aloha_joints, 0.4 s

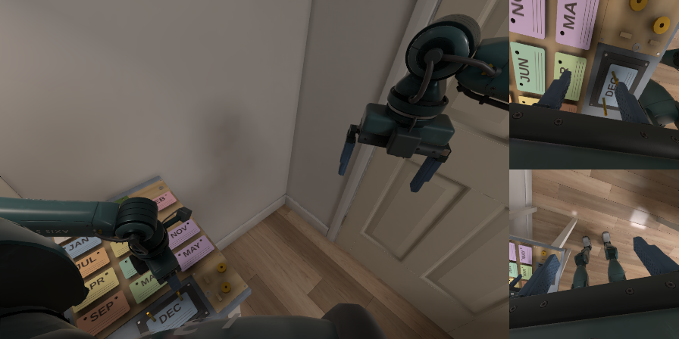R joints 97 25 -86 93 -84 97 -111, 463 -74 336, 0 0 -100, 0 -100 0, 110. L joints 26 77 -65 132 -126 72 29, 260 298 82, 0 0 -100, -48 -88 0, 66. Torso joints 500. Base. Head 20 43. Camera 107 28 629, 69 25 -68, 34 -94 0
[0.459, 1.342, -1.131, 2.302, -2.192, 1.254, 0.502, 0.60, 1.687, 0.442, -1.494, 1.630, -1.458, 1.691, -1.943, 1.00, 0.500, 0.000, 0.000, 0.000, 0.352, 0.751]

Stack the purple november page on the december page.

[0.613, 1.230, -1.124, 1.937, -2.024, 1.246, 0.207, 0.60, 1.687, 0.443, -1.494, 1.630, -1.457, 1.691, -1.943, 1.00, 0.500, 0.000, 0.000, 0.000, 0.349, 0.750]
